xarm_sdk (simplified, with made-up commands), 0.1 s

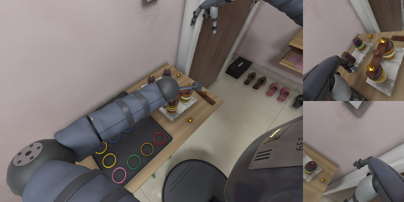R 540 -360 323, 0 0 -100, 100 0 0, 96, tips 15 -12 123, 24 105 124, 6 106 125, -10 40 66, -22 39 60. L 456 -38 153, 1 -1 -100, -82 57 -1, 64, tips 15 -7 124, 24 -86 125, 6 -87 126, -10 -40 66, -21 -39 59. Base. Camera 209 222 645, 45 -35 -82, -65 -76 -3
right.set_servo_cartesian([540.1, -359.8, 323.5, -180.0, -0.1, 90.1])
right.set_gripper_position(850)
right.move_thumb(15.0, -12.3, 123.0)
right.move_index(23.7, 105.4, 124.3)
right.move_middle(6.1, 106.3, 125.3)
right.move_ring(-10.2, 40.4, 65.9)
right.move_little(-21.6, 39.0, 59.7)
left.set_servo_cartesian([455.7, -38.4, 152.6, -179.3, -0.2, -124.9])
left.set_gripper_position(570)
left.move_thumb(15.0, -6.8, 124.4)
left.move_index(24.1, -85.6, 125.3)
left.move_middle(6.4, -86.8, 125.6)
left.move_ring(-9.5, -40.0, 65.7)
left.move_little(-21.3, -39.4, 59.5)
base.move(0.0, 0.0, 0.0)

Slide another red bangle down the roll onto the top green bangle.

right.set_servo_cartesian([540.2, -360.2, 323.3, -180.1, 0.0, 90.0])
right.move_thumb(14.9, -12.0, 123.1)
right.move_index(23.8, 105.4, 124.3)
right.move_middle(5.4, 106.3, 125.3)
right.move_ring(-10.2, 40.4, 66.2)
right.move_little(-21.1, 39.2, 59.5)
left.set_servo_cartesian([425.1, -2.8, 127.5, -179.3, 0.0, -124.9])
left.move_thumb(15.1, -6.9, 124.4)
left.move_index(24.1, -85.8, 125.3)
left.move_middle(6.4, -86.9, 125.7)
left.move_ring(-9.6, -39.9, 65.6)
left.move_little(-21.1, -39.5, 59.5)
